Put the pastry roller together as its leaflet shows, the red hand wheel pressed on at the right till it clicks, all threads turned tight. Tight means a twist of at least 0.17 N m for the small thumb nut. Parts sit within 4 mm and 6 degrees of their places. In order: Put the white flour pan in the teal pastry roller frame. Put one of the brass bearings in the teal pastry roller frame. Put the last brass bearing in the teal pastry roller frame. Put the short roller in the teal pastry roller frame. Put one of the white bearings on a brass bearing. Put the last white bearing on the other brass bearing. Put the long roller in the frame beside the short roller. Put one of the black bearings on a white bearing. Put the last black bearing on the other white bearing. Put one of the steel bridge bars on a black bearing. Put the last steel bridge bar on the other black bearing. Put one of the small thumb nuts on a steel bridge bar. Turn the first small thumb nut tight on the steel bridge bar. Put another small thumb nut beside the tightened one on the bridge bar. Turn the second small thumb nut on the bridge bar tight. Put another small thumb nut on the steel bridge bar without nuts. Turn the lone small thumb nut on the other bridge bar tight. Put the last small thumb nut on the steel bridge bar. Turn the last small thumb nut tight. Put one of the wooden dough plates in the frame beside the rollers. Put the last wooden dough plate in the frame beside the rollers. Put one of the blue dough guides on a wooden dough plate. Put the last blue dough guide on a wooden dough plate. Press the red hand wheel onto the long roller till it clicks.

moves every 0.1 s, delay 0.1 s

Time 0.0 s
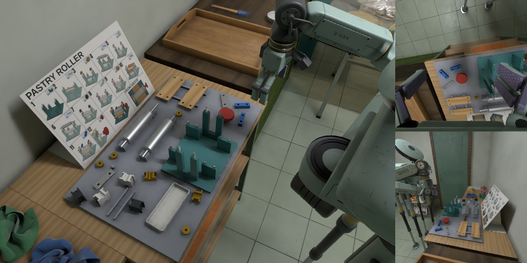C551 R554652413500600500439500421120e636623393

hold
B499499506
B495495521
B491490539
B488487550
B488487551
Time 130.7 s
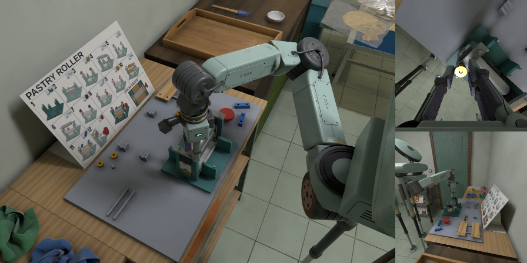C551 R499668369500600500463500593027e573629416

R500500500500442500500e498504501
R500500500500443500500e499502500
R500500500500443500500e501497499
R500500500500442500500e500499500
R500500500500441500500e500499500
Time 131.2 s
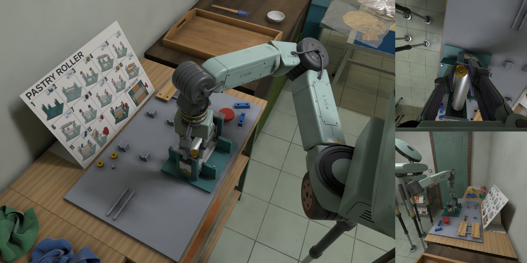C551 R499668369500600500401500515027e573629416

R500500500500442500500e499503501
R500500500500442500500e499501500
R500500500500443500500e502497499
R500500500500443500500e499499499
R500500500500443500500e499501500
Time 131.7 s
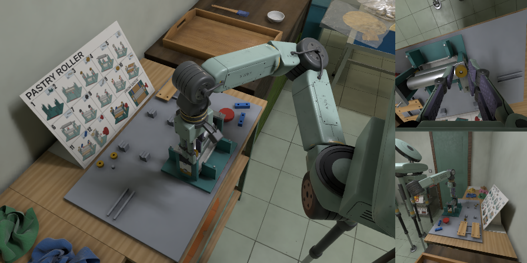C551 R499668369500600500438500421027e573629416

R500500500500446500473
R500500500500466500500
R500500500500486500500
hold
hold
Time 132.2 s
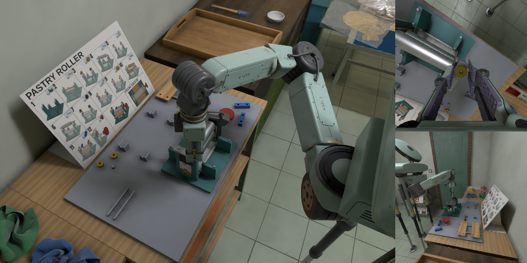C551 R499668369500600500505500400027e571633417

hold
hold
hold
hold
hold
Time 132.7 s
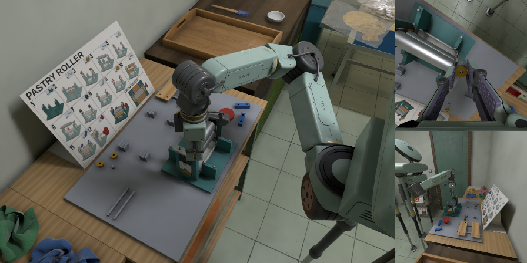C551 R499668369500600500505500400021e571633417

R500500500500523500500e508485496
R500500500500547500500
R500500500500558500500
R500500500500558500500
R500500500500560500500e507483493
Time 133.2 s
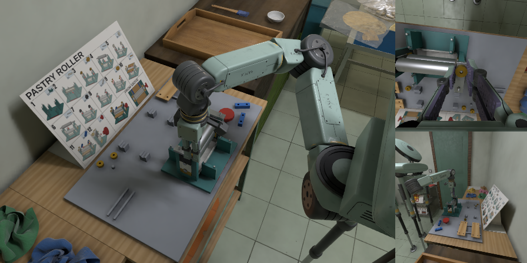C551 R499668369500600500454500411021e576625415

R500500500500559500500e501497499
R500500500500560500500e499501500
R500500500500560500500e500498499
R500500500500559500500e500500500
R500500500500560500500e499502501
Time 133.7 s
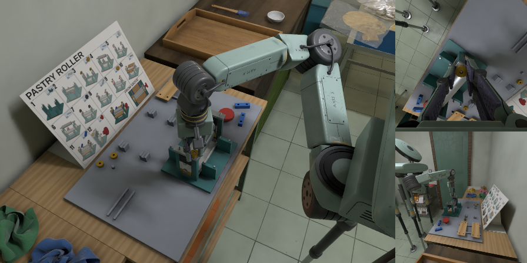C551 R499668369500600500400500498021e577620413

R500500501500560500500e500499499
R500500501500558500500e500498499
R500500501500559500500e499501500
R500500501500559500500e500500500
R500500501500560500500e500501500
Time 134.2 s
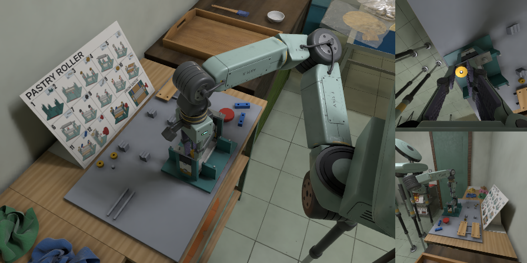C551 R499668369500600500450500586021e577620413

R500500501500560500500e499503501
R500500501500560500500e499504502
R501500501500560500500e500501501
R501500500499558500500e501499500
R501500500499560500500e501502501
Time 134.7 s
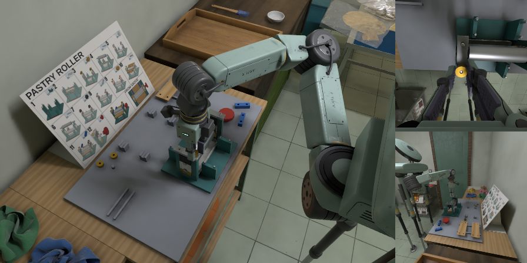C551 R499668369500600500552500585021e577621413

R501500500500559500500e500502501
R501500500500555500500e501500500
R501500500500536500500
hold
hold
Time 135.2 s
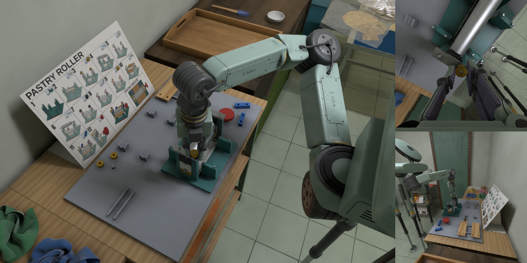C551 R499668369500600500600500508021e577620413

hold
R501500500500511500500e500501500
R501500500500520500500e498507503
R501500500499521500500
R501500500499516499500
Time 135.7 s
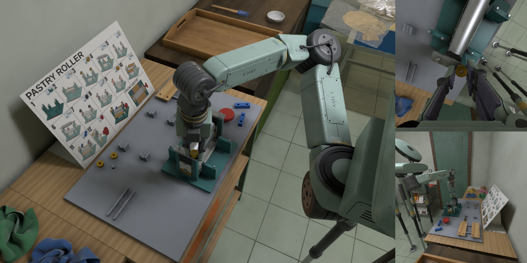C551 R499668369499600500600501493021e577621413

R501500500500509499500
hold
R501500500500501500500
hold
R501500500500500500510
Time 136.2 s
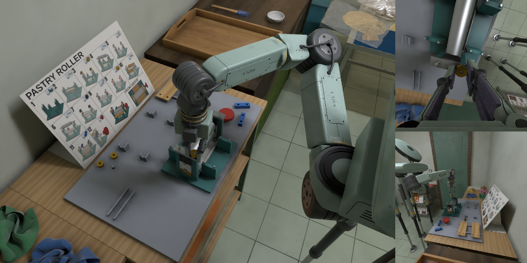C551 R499668369500600500598500478021e577620413

R501500500500500500507
hold
hold
hold
hold
R500485500e498498499
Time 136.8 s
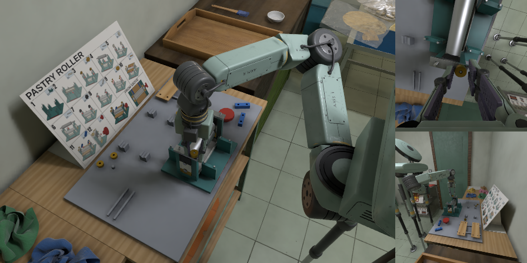C551 R499668369500600500597500478028e578620413

R497472501500498500500
R482471503500491500500
R466481506500484500500
R452498508500478500500
R446514509500476500500
